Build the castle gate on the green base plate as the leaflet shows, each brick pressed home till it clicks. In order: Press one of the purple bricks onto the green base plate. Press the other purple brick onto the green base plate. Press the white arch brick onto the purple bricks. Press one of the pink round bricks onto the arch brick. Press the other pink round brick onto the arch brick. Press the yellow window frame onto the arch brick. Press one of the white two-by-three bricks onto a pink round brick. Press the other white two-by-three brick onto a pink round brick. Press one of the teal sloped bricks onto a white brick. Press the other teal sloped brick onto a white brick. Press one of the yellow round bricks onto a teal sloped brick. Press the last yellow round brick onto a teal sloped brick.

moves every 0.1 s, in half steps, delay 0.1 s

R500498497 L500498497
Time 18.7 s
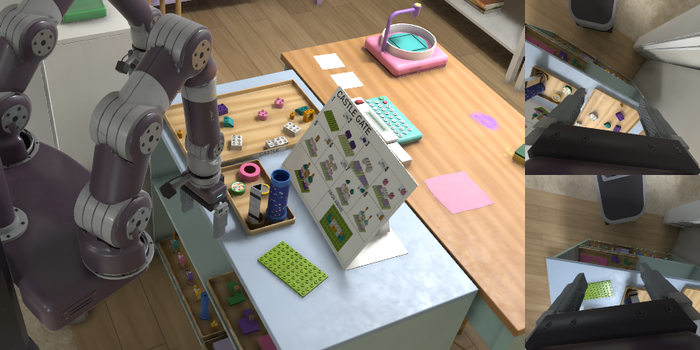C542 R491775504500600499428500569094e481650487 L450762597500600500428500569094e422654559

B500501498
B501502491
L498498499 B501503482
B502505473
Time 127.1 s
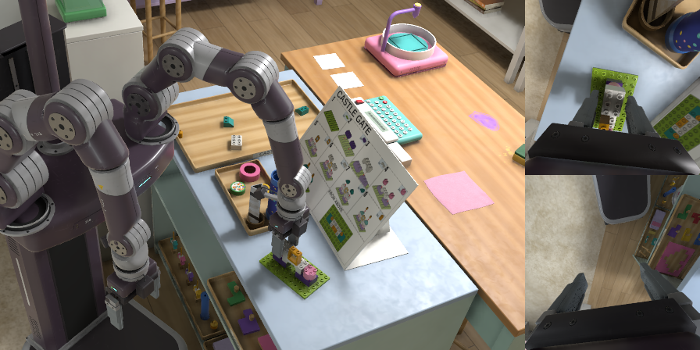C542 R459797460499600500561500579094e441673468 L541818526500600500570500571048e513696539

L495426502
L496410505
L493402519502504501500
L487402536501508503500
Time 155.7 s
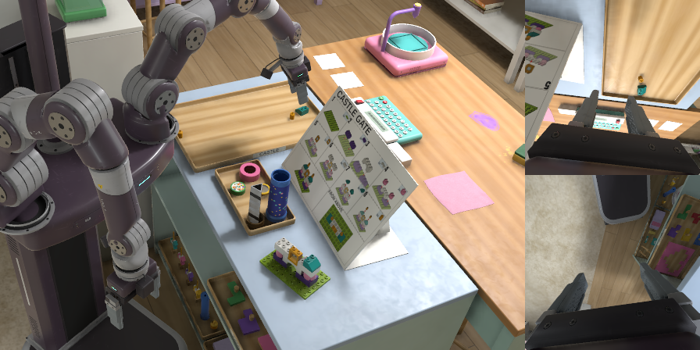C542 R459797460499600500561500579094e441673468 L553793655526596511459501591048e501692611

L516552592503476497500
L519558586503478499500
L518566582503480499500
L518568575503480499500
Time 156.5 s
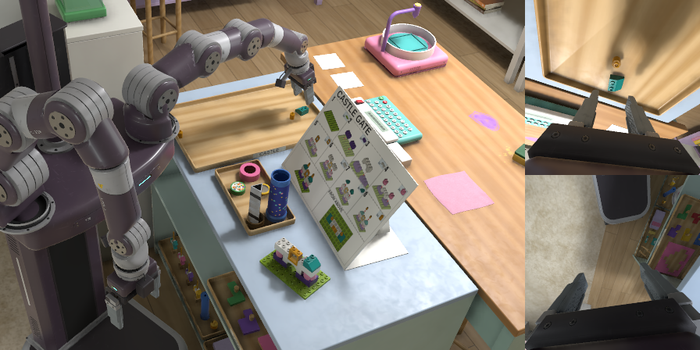C542 R459797460499600500561500579094e441673468 L560817684524596518437501578048e506732625

hold
hold
L498498499
hold
hold
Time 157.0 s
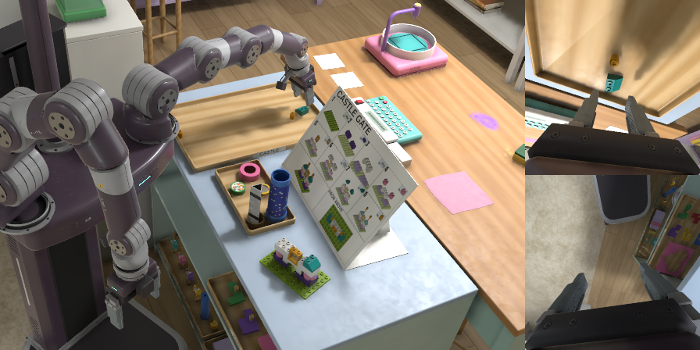C542 R459797460499600500561500579094e441673468 L561818685524595519437500577048e506735625

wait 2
L497496497
hold
L499498497
hold
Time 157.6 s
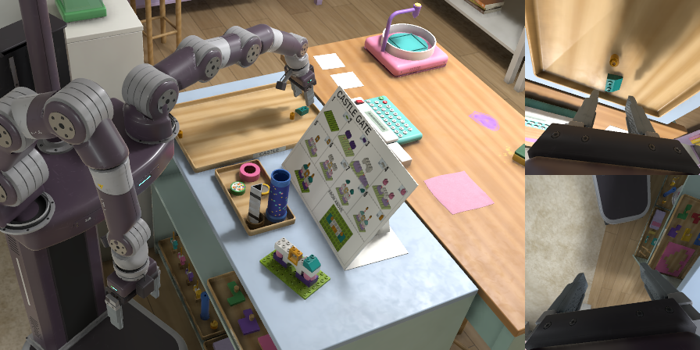C542 R459797460499600500561500579094e441673468 L560818685524595519437500577048e506735625

hold
hold
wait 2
L496510499
L496524499500502500500
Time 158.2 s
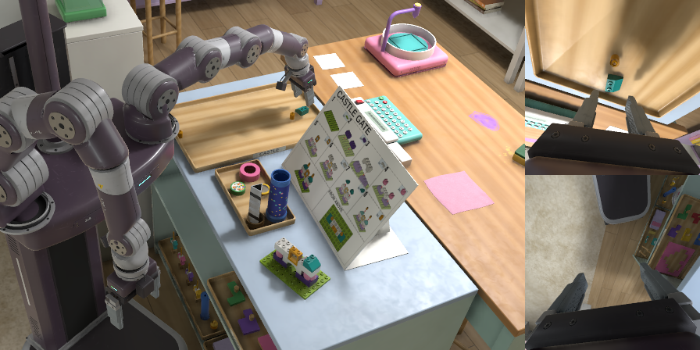C542 R459797460499600500561500579094e441673468 L561819685524595519437500577048e506736625

L498530499
L499532497
L499530497
L498524499
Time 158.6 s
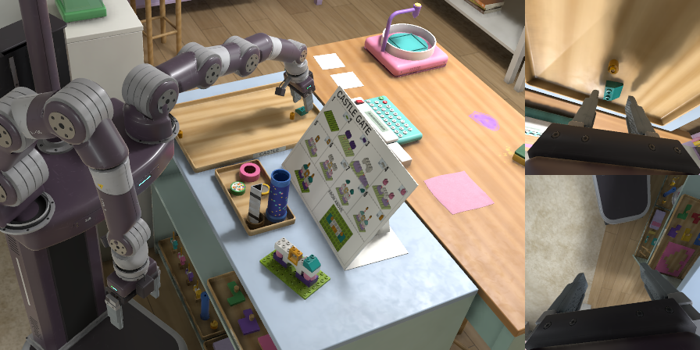C542 R459797460499600500561500579094e441673468 L560826684524595518437500578048e506745624

L498514499
L498508499
Le498502499
hold
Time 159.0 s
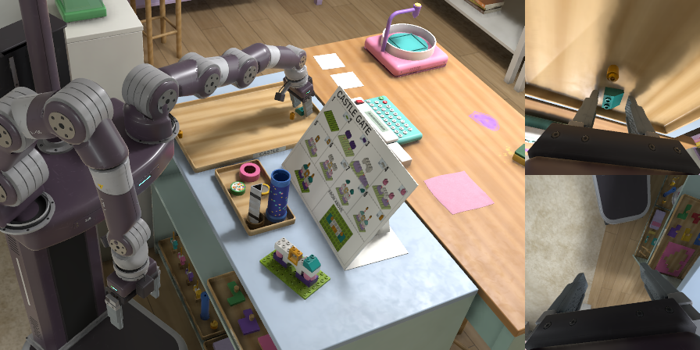C542 R459797460499600500561500579094e441673468 L561829685524595519437500578048e505750624

L497496497
hold
hold
L497498497500500500460
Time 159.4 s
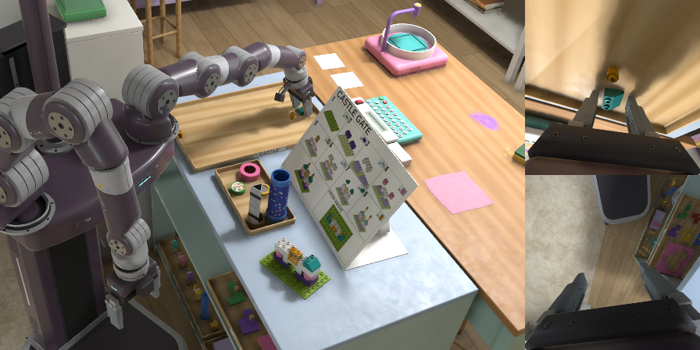C542 R459797460499600500561500579094e441673468 L561829684524595519437500578048e505749624

L496498499500500500460
L498496499500500500460
L497496497500500500490
L497498497500500500490
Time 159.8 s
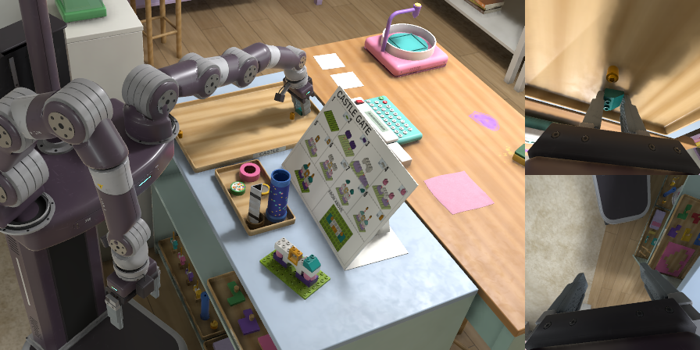C542 R459797460499600500561500579094e441673468 L561829685524595519437500578031e505749624

L497496497501500498490
L497498497
L498496499500500500500
hold
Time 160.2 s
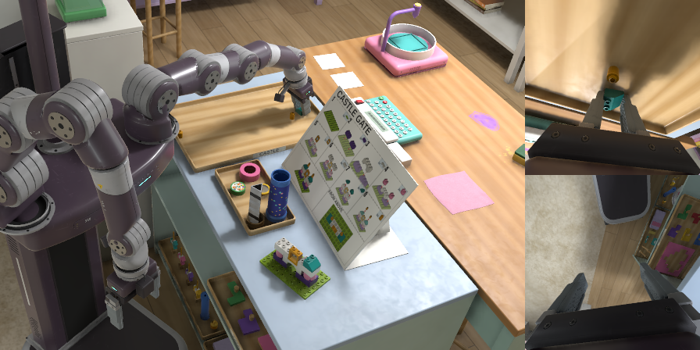C542 R459797460499600500561500579094e441673468 L560829684524595519437500578031e505749624

hold
hold
L497498497
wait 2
L500490494
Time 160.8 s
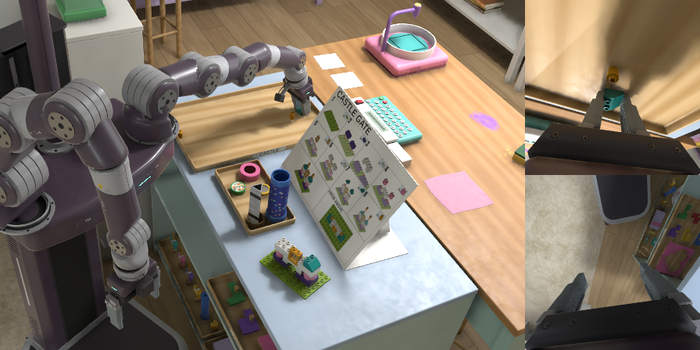C542 R459797460499600500561500579094e441673468 L561829684524595519437500578031e505749624

L505482487
L512484475
L519490462
L523494445
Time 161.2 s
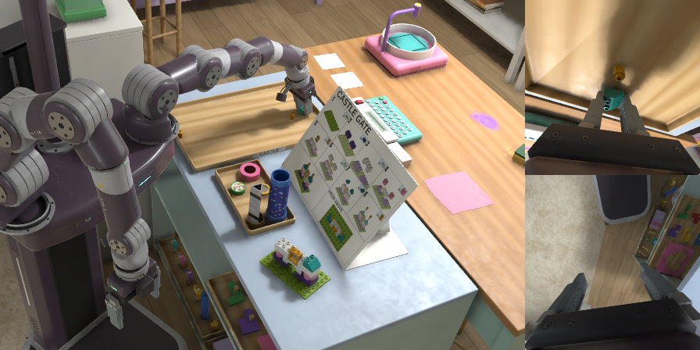C542 R459797460499600500561500579094e441673468 L563827681524595519437500578031e508740623

L519496434
L491496433
L461496438
L442496444
